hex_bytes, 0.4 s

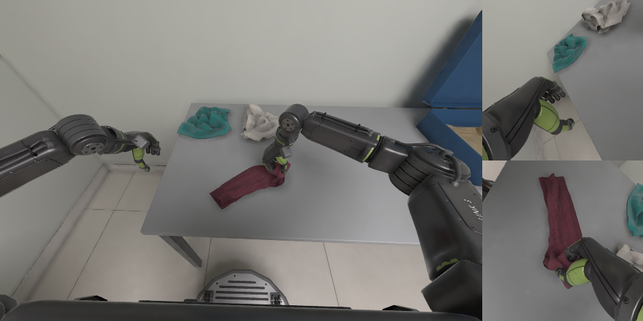R 145 516 379, 47 87 -14, -84 49 23, 3, tips 15 39 123, 21 57 125, 4 58 125, -12 54 122, -28 56 109. L -290 433 367, 0 100 0, -11 0 -99, 51, tips 15 -14 124, 21 -80 125, 4 -80 125, -13 -80 122, -28 -83 110. Base. Head 1 50. Camera 1332, 0 77 64, 100 0 0

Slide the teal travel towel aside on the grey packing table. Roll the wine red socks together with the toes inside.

7F98917ACA8E80F7FEFF2800800800800800800800800800800800800800800800800800800800800800764800800800800800800800800800800800800800800800800800800800800
